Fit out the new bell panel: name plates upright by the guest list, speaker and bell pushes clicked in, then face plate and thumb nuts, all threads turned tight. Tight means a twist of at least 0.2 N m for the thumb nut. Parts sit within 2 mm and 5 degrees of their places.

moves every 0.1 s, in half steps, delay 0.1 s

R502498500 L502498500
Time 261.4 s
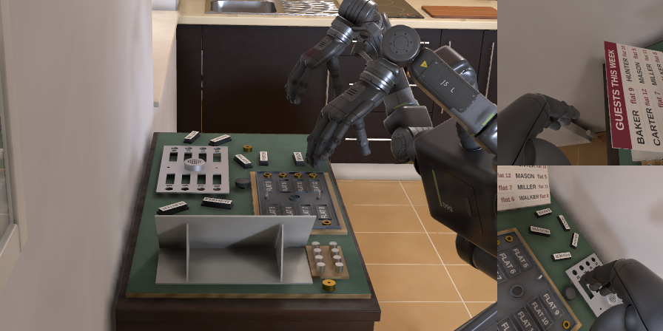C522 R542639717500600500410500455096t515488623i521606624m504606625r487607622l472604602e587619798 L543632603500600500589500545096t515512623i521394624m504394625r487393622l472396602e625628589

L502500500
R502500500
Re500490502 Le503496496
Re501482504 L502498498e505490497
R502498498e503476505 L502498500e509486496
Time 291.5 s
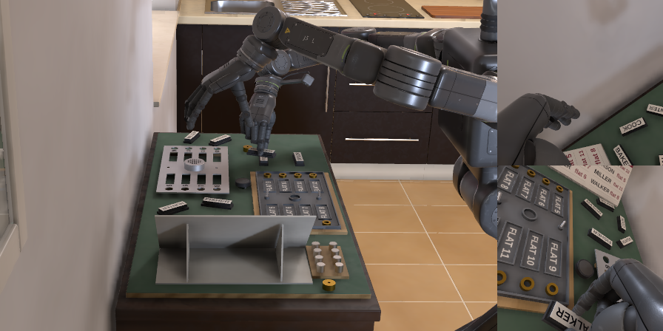C522 R513681737501600498473498404007t515530625i516559626m506544566r490540558l479540553e578630811 L487632646500600500600500503096t515512623i521394624m504394625r487393622l472396602e569592591

R564498387496402498500
R562498387496404498500
R562498387496404496500i502488496m500501499r499501499l500501499e426514386
R562498387498404496500e431508372
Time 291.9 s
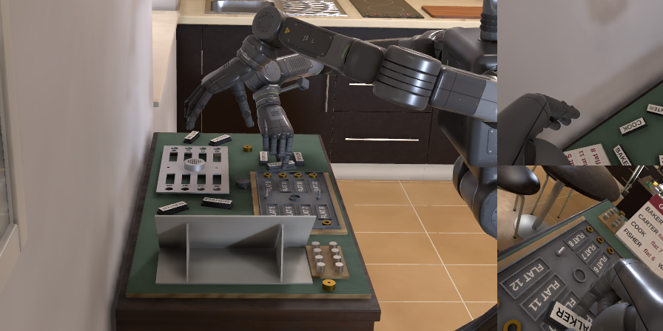C522 R524682715505600496537494407007t515530624i516559626m506544564r490541557l479541551e564634796 L487632646500600500600500503096t515512623i521394624m504394625r487393622l472396602e569592591

R564498387498404496500e438504356
R564498385498406496500r500502499e451502343
R562500389500408496500e465498336
R562508393500408496500e480498327
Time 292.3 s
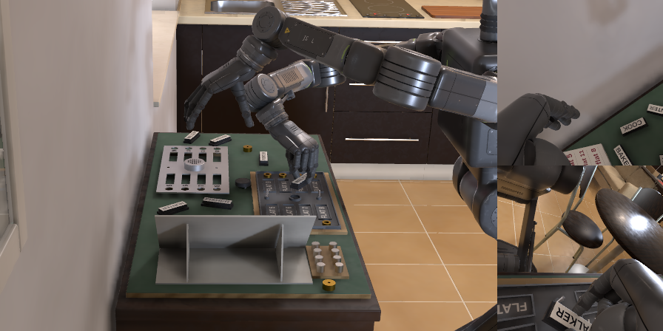C522 R536682692509600500586492449007t515530624i516559626m507545563r490543556l478542551e552635769 L487632645500600500600500503096t515512623i521394624m504394625r487393622l472396602e569592591

R557514403500416496500e497496336
R542520432500436498500e507492374
R524524463500458500500e508488420
R509522488500480500500e504494460
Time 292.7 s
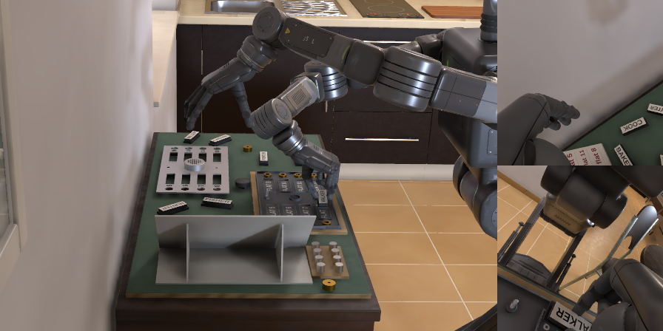C522 R545685675511599506599489498007t515530624i516559626m507545563r490543555l478542551e549634739 L487632645500600500600500503096t515512623i521394624m504394625r487393622l472396602e569592591

R504514500
R502506502
hold
hold
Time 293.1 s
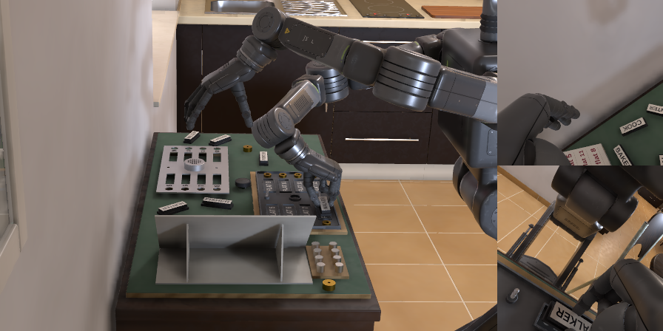C522 R546688674511599506599489503007t515530624i516559626m507545563r490543555l478542551e550634734 L487632645500600500600500503096t515512623i521394624m504394625r487393622l472396602e569592591

R502498502
hold
hold
hold
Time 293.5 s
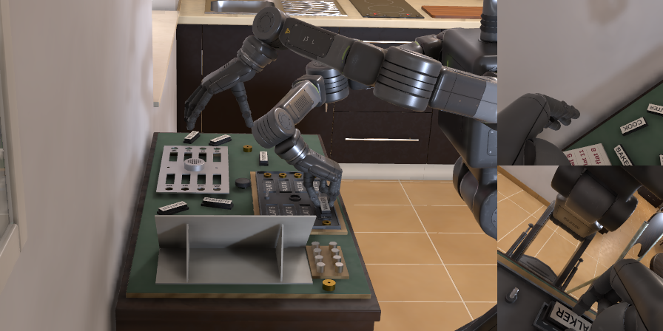C522 R546688674511599506599489503007t515530624i516559626m507545563r490543555l478542551e550634734 L487632645500600500600500503096t515512623i521394624m504394625r487393622l472396602e569592591

R502498504
R502500506
hold
hold
hold
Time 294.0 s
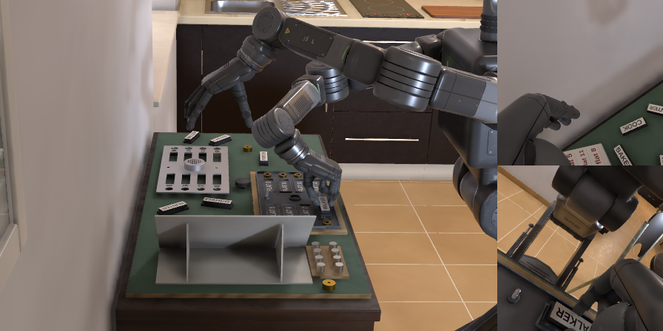C522 R546688675511599506599489503007t515530624i516559626m507545563r490543555l478542551e550634735 L487632645500600500600500503096t515512623i521394624m504394625r487393622l472396602e569592591

R502498502500500498500
R502500500500500496500
R500504500498502494500
R500506500
R498504500500500498500
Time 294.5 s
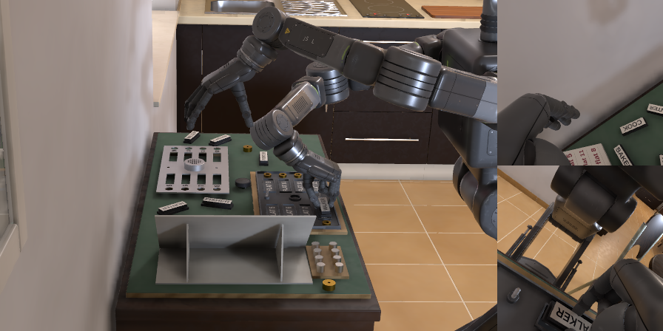C522 R546689675513599506599487503007t515530624i516559626m507545563r490543555l478542551e550635734 L487632645500600500600500503096t515512623i521394624m504394625r487393622l472396602e569592591

R498500498
R496500496500500502500
R500502498496500508500
R504504502491500514500
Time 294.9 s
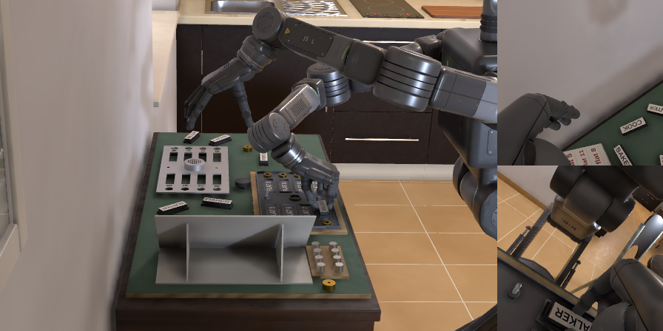C522 R545690674514599506599486503007t515531624i516560626m507545563r490543555l478542551e550635732 L487632645500600500600500503096t515512623i521394624m504394625r487393622l472396602e569592591

R506502506491500516500
R506502508493500512500
R504502506496500508500
hold
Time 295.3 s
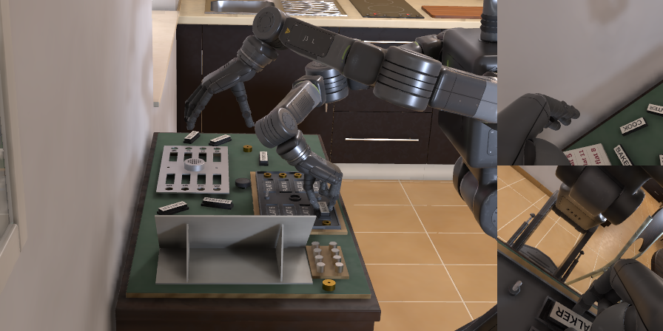C522 R545690674505600501600495503007t515531624i515560626m507545563r490543555l478542551e550635738 L487632645500600500600500503096t515512623i521394624m504394625r487393622l472396602e569592591

hold
R502496502
R502490502502500498500
R500484502513500489500
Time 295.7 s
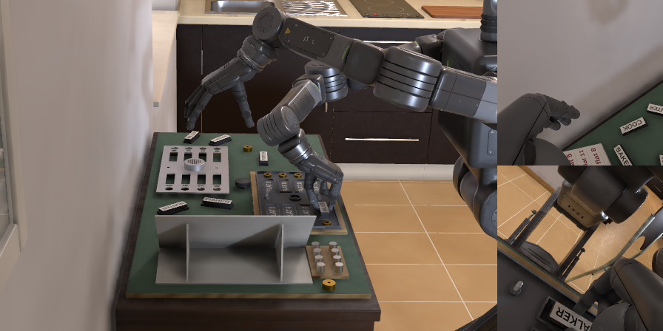C522 R546690674504600500600496503007t515531624i515560626m507545563r490543555l478542551e549635739 L487632645500600500600500503096t515512623i521394624m504394625r487393622l472396602e569592591

R500484502523498481500
R502488500521498485500
hold
hold
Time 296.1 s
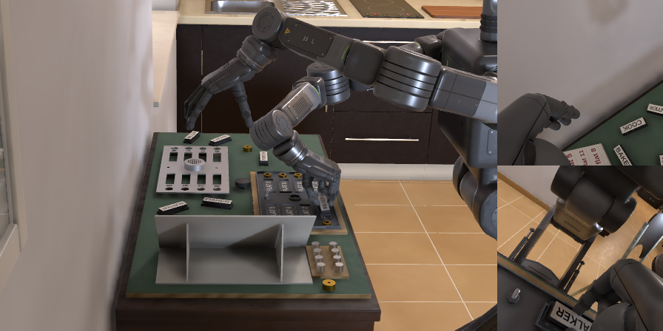C522 R546688674513599511599487503007t515531624i515560626m507545563r490543555l478542551e551634731 L487632645500600500600500503096t515512623i521394624m504394625r487393622l472396602e569592591

R502498504
hold
R500502502498502498500
R500506504494502496500
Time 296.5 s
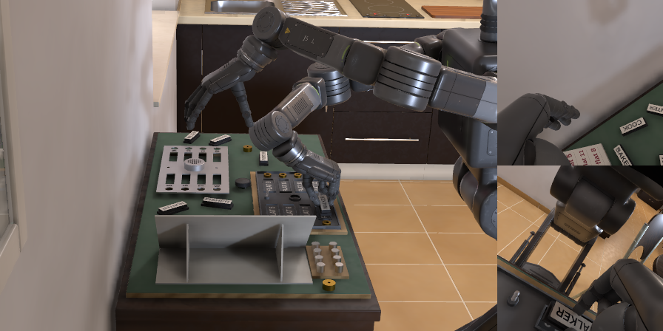C522 R546688675513598512599486503007t515531624i515560626m507545563r490543555l478542551e551634731 L487632645500600500600500503096t515512623i521394624m504394625r487393622l472396602e569592591

R500508504492502496500
R500508504494502498500
R500506502
R498502498t502511497i502487495
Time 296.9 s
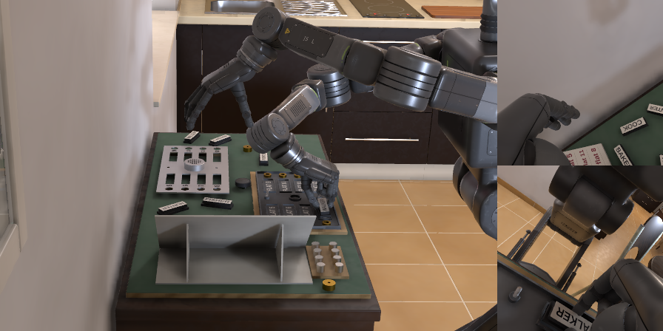C522 R545689675516598508599484502007t515531624i515560626m507545563r490543555l478542551e551636732 L487632645500600500600500503096t515512623i521394624m504394625r487393622l472396602e569592591

R498500496498500502500
R500502498495500510500e496490508
R502504502491500516500
R506502504491500516500
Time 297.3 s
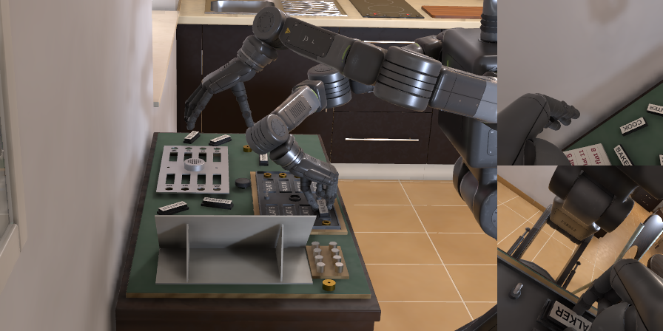C522 R545690674514599507599486502007t516531624i516560626m507545563r490543555l478542551e551636732 L488632645500600500600500503096t515512623i521394624m504394625r487393622l472396602e569592591

R506500504493500512500
R504500504
hold
hold
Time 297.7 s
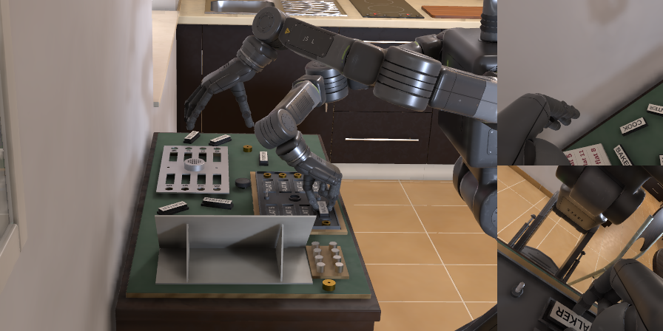C522 R545691675506600503600494503007t516531624i516560626m507545563r490543555l478542551e550634737 L487632645500600500600500503096t515512623i521394624m504394625r487393622l472396602e569592591

hold
Li499500500m500513500r500505501
Li497500500m500539491r500528499l501515506
Li495500500m501557468r501560478l505546502
Li495500500m502547453r502559452l507564478
